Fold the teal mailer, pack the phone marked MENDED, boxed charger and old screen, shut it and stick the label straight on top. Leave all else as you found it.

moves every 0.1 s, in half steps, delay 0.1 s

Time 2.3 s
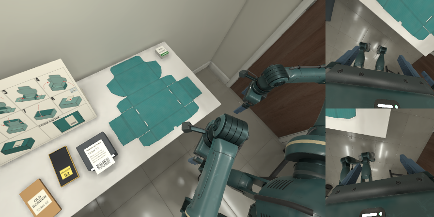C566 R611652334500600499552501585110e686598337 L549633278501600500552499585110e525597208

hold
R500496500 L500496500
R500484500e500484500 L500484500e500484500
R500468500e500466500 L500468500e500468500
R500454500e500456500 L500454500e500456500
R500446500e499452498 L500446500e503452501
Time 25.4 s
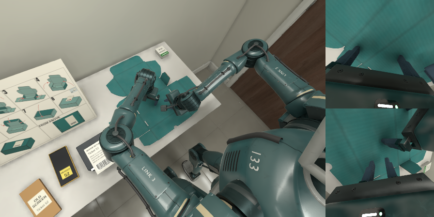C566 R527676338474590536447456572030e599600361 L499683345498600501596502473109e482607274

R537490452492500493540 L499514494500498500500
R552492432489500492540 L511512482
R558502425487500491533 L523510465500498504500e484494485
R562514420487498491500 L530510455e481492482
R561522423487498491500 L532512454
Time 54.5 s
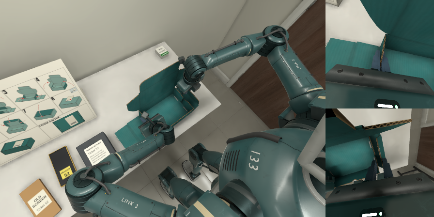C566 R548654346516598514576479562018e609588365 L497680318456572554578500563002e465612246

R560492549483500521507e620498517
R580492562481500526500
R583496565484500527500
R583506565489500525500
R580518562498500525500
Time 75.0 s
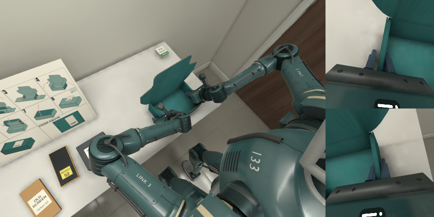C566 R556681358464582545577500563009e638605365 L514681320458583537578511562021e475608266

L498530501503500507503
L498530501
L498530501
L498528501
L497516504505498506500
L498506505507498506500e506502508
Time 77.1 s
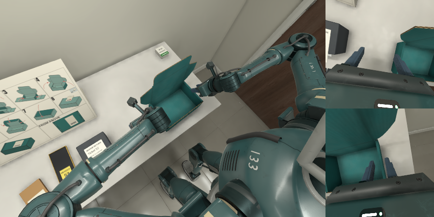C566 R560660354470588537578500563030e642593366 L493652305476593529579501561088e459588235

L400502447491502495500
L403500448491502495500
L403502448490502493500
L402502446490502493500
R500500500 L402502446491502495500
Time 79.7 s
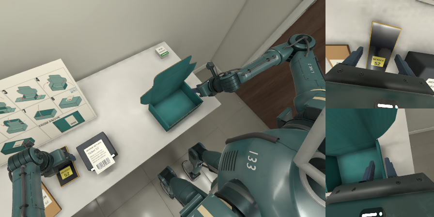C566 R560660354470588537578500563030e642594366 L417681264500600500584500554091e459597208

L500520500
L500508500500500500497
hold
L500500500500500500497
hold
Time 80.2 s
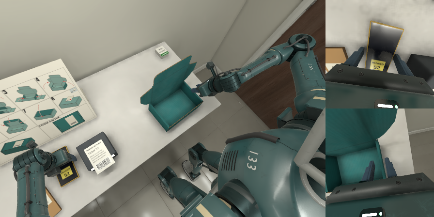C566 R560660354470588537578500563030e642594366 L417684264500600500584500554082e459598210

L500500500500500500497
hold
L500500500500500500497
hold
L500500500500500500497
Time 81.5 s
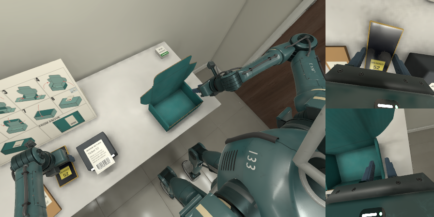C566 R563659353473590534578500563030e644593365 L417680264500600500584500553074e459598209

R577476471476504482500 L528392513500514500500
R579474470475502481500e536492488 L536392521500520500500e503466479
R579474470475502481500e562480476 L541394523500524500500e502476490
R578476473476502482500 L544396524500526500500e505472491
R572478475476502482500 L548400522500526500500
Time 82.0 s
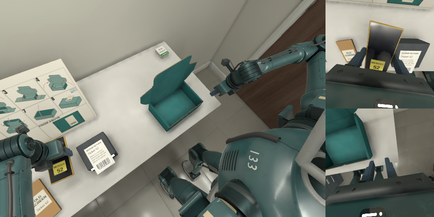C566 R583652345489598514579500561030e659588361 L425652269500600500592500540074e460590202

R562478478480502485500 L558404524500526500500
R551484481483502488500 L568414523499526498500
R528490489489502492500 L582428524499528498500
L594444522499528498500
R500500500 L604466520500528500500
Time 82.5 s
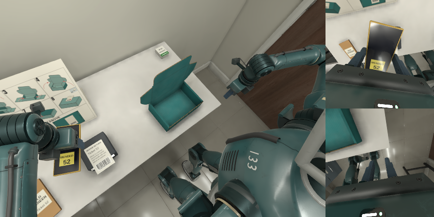C566 R596648341500600500580500559030e670587355 L443630274500600500599500516074e461584201

L612482518500526500500e500488504
L616494517499524498500e498488510
L614498517499524498500e496488524
L614500522499526498500e494484534
L613500529501526497500
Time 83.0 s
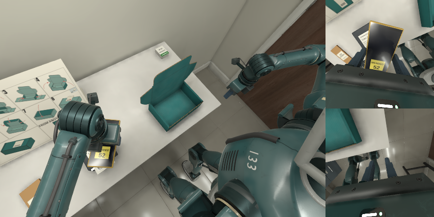C566 R595648341500600500580500559030e670587355 L472626279499600500600501492074e461582204

L607500540501524497500
L604502553499526498500
L598502563499526498500
L589500573500526500500
L582498581502524499500e521478616
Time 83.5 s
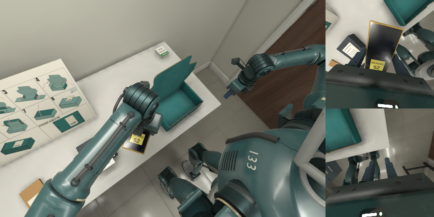C566 R595648341500600500580500559030e670587355 L499626292499600500595500469074e459577225

L577500585502524499500e528484613
L574508587502526499500e539490612
L573518585500526500500e543500606
L574534578500526500500e549510601
L572548570500528500500e549522590
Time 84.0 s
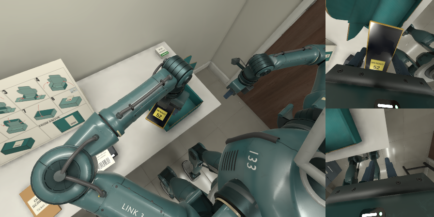C566 R595648341500600500580500559030e670587355 L520629314499600500585500448074e468573255

L568566561502528499500e547532577
L563578550502526499500
L558584539502526499500
L552584531500524500500
L542576524500520500500
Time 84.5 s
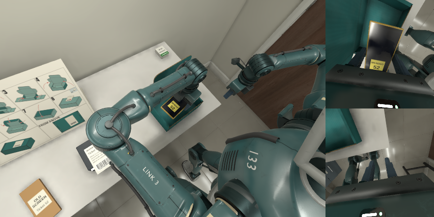C566 R595648341500600500580500559030e670587355 L537648327500600500570500429074e481582275

L533564518500516500500
L518536511
L506512504
L498498501502500499500
hold
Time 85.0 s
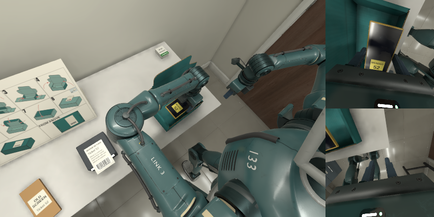C566 R595648341500600500580500559030e670587355 L543659330500600500563500422074e487590282

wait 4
R502500499
hold
hold
hold
L490522516
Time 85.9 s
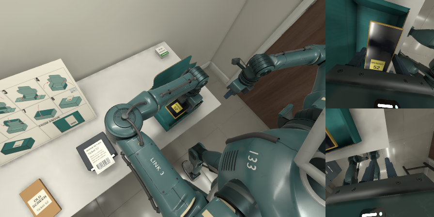C566 R596648341500600500580500559030e670587355 L543659330500600500563500422074e487590282

L481546531e511518508
L482568528
L492576515
L497576504
L498564501
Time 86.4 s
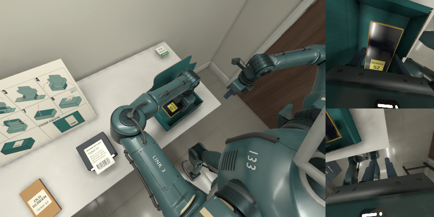C566 R596648341500600500580500559030e670587355 L540674335500600500563500422074e489599283

L500548500
L500536500500500500511
L500520500
hold
hold
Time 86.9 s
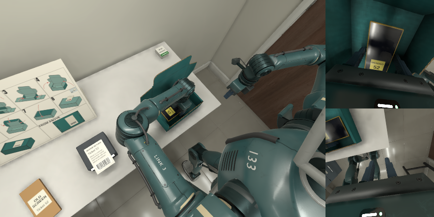C566 R596648341500600500580500559030e670587355 L540683336500600500563500422084e491604283

hold
hold
R500474524503502501540 L502464499
R497444550505506502540 L502428499e492454502
R496424566508508503540 L504404498
R496420572507508501534 L508406489
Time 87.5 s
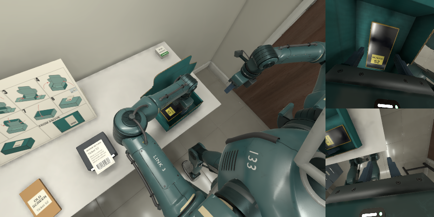C566 R595640347499600502582500557046e671586354 L540674335500600500563500422085e490600283

R495416575507506501500 L518422476
R493416576508506503500 L523444469
R494422582510508502500 L518472478
R496434590510510502500e481474507 L507492492
R495454597508508503500
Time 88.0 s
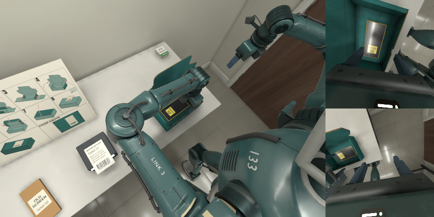C566 R594619368497600509586497551075e669581354 L544659330500600500563500422085e487590282

R493472598508508503500
R495490588507506501500
R494498573507506501500
R498500543 L500500500
hold
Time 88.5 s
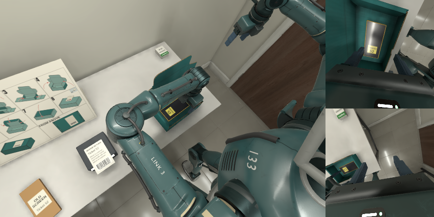C566 R593614390496599515589496546075e664578357 L544659330500600500563500422085e487590282

hold
R500502500
B499500501
B499499509
R499500498 B499498524
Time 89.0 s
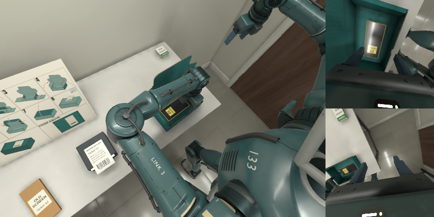C566 R593614391496599516589496546075e664578357 L544659330500600500563500423085e487590282

B498496541
B497495555
B497494564
B497494569
B497494569
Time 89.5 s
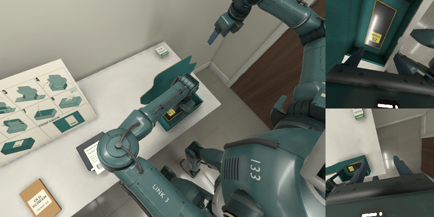C566 R566614389493599515578496563075e642578371 L531659320500600500578500437085e485590261

B497494564
B497495553
B498496539
B499498522
hold
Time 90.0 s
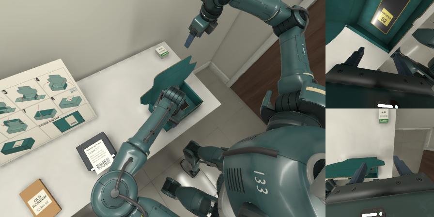C566 R544614383491599513566496575075e624578378 L521659309500600500587500451085e486590244

hold
hold
hold
hold
R482500533501502502500
R465500567504504505500
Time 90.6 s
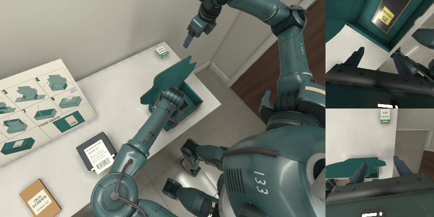C566 R544614383491599513566496575075e622578378 L521659309500600500587500451085e486590243

R453502593504506505500
R449506599505508506500
R449522599506508508500
R451540594508508507500e455508499
R457564584508508507500e460514499
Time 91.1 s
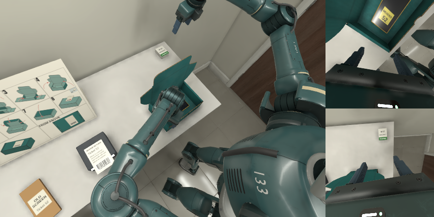C566 R531618408486598517570497571075e609579379 L521659309500600500587500451085e486590243

R464582570507510510500
R474598552506510508500
R480608538506508508500
R483612530506508508500
R486612526506508508500e487540500
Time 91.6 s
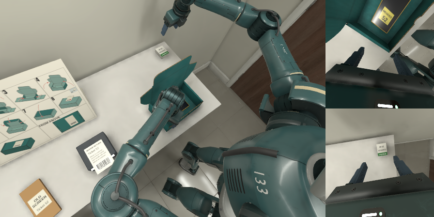C566 R524639421482596523575498566075e603586379 L521659309500600500587500451085e486590243

R486608526505506506500
R488602526505506506500
R488590521505506506500
R491572518504506505500
R493540510
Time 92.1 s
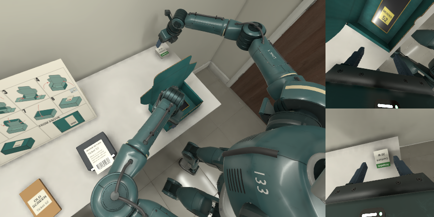C566 R521666428479593529579500561075e598597378 L521659309500600500587500451085e486590243

R499514503501500502500
hold
hold
hold
hold
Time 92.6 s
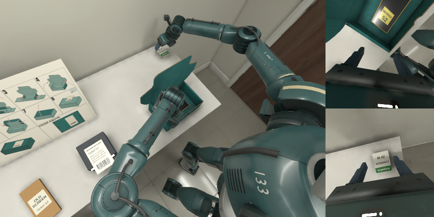C566 R520672429478593530580500560075e596600377 L521659309500600500587500451085e486590243

hold
R503524501
R505548502500498500497
R503554501
R500542500500498500497
R499524498
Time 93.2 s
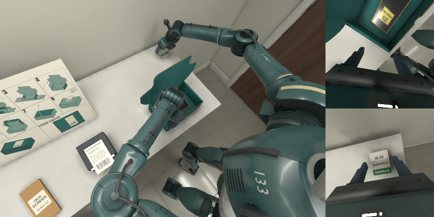C566 R521679429478593530580500561072e595604376 L521659309500600500587500451085e486590243

R500508500500500500497
hold
R500500500500500500497
hold
R500500500500500500497
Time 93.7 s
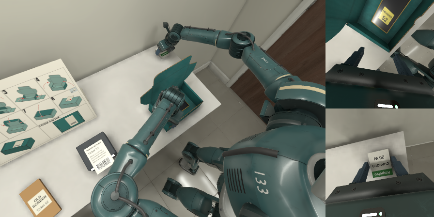C566 R521682429477593529579500561063e594605376 L521659309500600500587500451085e486590243

hold
R500500500500500500497
hold
R500500500500500500497
hold
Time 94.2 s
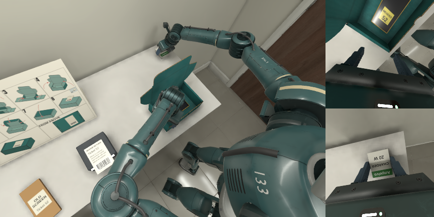C566 R521682429477593529579500561057e594605376 L521659309500600500587500451085e486590243

R500500500500500500497
hold
hold
R500500500500500500497
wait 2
R502464499e511474508
R503426496
R505400487500492500500
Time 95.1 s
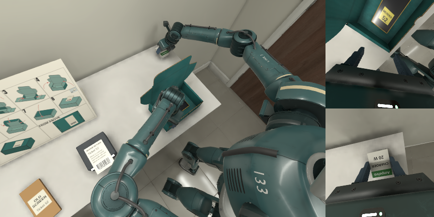C566 R521678429477593530579500561055e595604376 L521659309500600500587500451085e486590243

R508396470499484498500
R510396460498478496500
R511396453497474495500e541454507 Le498500501
R512398450497472495500e533454504
R510398451497474495500
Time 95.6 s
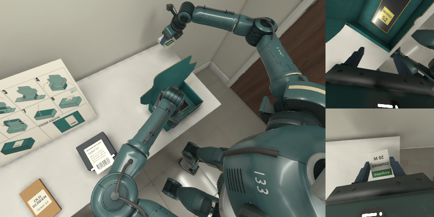C566 R523650420475594525568499574055e606591379 L521659309500600500587500451085e486590243

R512400450497474495500
R510398451497472495500
R512398450497472495500
R514402445496472495500
R519410436496472495500
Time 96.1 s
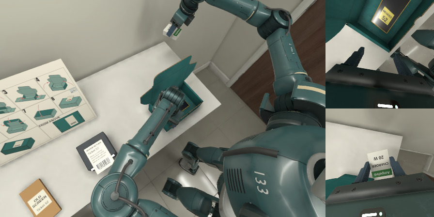C566 R526623408474595516548498588055e612582379 L521659309500600500587500451085e486591243

R525422426497470495500e524474495
R533438414498468496500e533480496
R539456404497468499500e540492497
R546474399497470499500e545502497
R547490398497472499500e542504496
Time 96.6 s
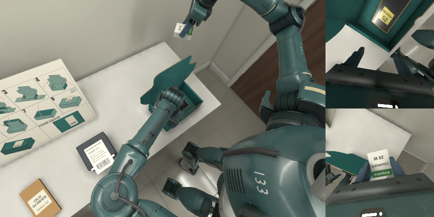C566 R534606386472596507522499598055e620577378 L521659309500600500587500451085e486591243

R548498396496472500500
R548502396496472500500
R548502396497472499500
R540502395497472499500
R503504406496468500500
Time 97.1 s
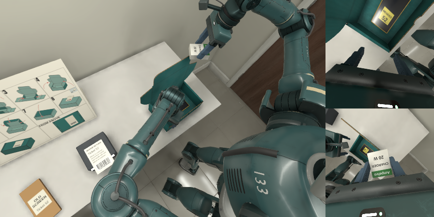C566 R547605359472596499496500600055e630579377 L521659309500600500587500451085e486591243

R463512420496466500500
R453542436496466502500e455494508
R466574452495466504500e478510504
R487596462496470506500
R500606467497472508500
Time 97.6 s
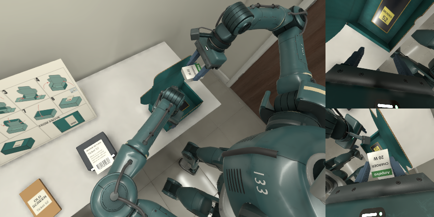C566 R540616341472595488467502594055e623579378 L521659309500600500587500451085e486591243

R504610467499472507500
R507608468498474505500
R507604468498474505500
R506596471498476505500
R505584473500478504500e492524502
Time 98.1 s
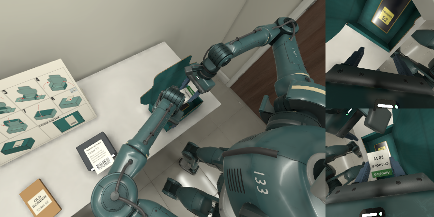C566 R542647332471593479443501582055e625591379 L521659309500600500587500451085e486591243

R505568478499484503500e492516502
R503538488499490503500
R501514497
R501500502500500500500
hold
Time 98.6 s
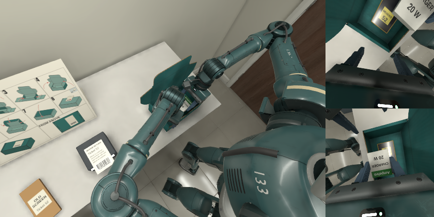C566 R542657329471593476436500577055e623593379 L521659309500600500587500451085e486591243

hold
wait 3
R498500501
hold
hold
hold
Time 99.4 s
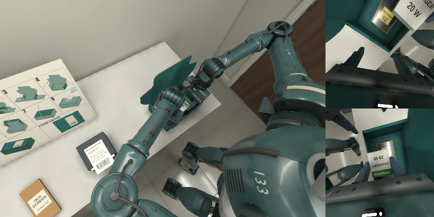C566 R542656330471593476437500577055e623593379 L521659309500600500587500451085e486591243

R486516518
R474536534
R476558533
R486570522
R493570510
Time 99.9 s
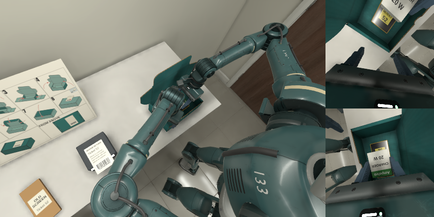C566 R538665335471593476437500577055e621595379 L521659309500600500587500451085e486591243

R497560504
R501546502
R500534500500500500511
R500518500
hold
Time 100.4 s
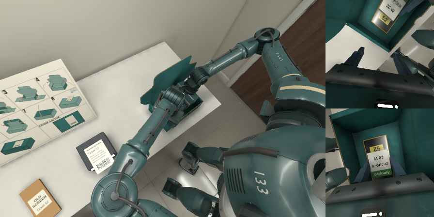C566 R538679336471593476437500577061e618601379 L521659309500600500587500451085e486591243

hold
hold
hold
R500466500e505482502 L471498480503490501510
R502434499e512468503 L439496460504480503500
R504416494 L417496446507474506500
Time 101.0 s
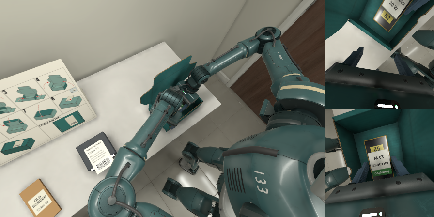C566 R538674336471593476437500577066e618600379 L517658306499600501590501456093e485590241

R511418486 L410498440507472506500
R520430477 L408496439507470506500e473492409
R524452471 L407498438506472504500e479490408
R517476479 L407500438508472503500e486492407
L405500438508472503500
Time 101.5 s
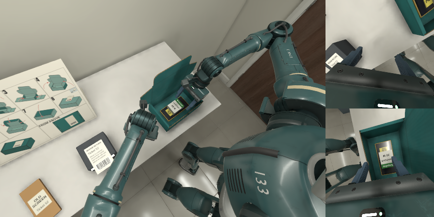C566 R542657331471593476437500577066e623593379 L493658290494600507598507480095e477588218

L406500440506472504500
L406500440506472504500
L408500439509472505500
L407500438509472505500
L405500438508472503500e512498435
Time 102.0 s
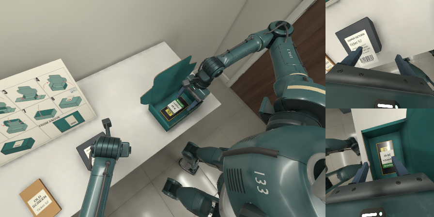C566 R542656331471593476437500577066e624593379 L469658274489599512599511506095e477589195

R500500500 L405500438510474502500
L406500440510474502500
L407500438510472502500
L408500439510472502500
L407500438510472502500
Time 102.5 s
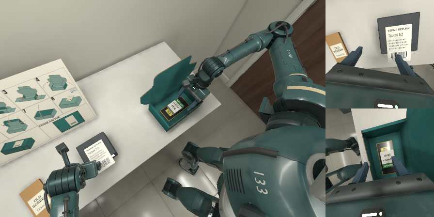C566 R542656331471593476437500577066e624593379 L441658256483597518593510534095e481591179

L406504440512472501500e508504479
L408514439512472501500e504506489
L410526440512472501500e502512495
L414538443512472501500
L421548449512474501500
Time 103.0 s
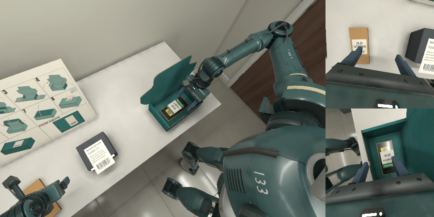C566 R542656331471593476437500577066e624593379 L420662242478595522583506556095e482593176

L428554454512474501500
L439552460511478499500
L453544469509482500500
L475526483
L491508495501496502500
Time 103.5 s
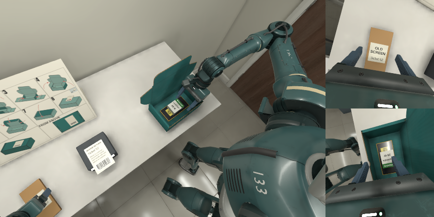C566 R542656331471593476437500577066e624593379 L403674232474593527570500571095e481601181

hold
hold
hold
L501522502
L500544504500500500497
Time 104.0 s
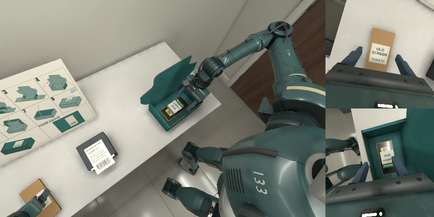C566 R542656331471593476437500577066e624593379 L403675232473593526570500572095e481602181

L501548506
L499536503500500500497
L500520500500500500497
L500508500500500500497
L500502500500500500497
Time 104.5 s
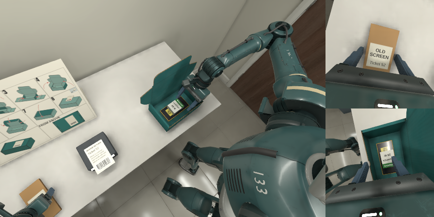C566 R542656331471593476437500577066e624593379 L403684233473593527570500572087e481607185

L499502498498500501497
L499502498498500501497
L499502498500500500497
L498502496500500500497
L498502496498500501497
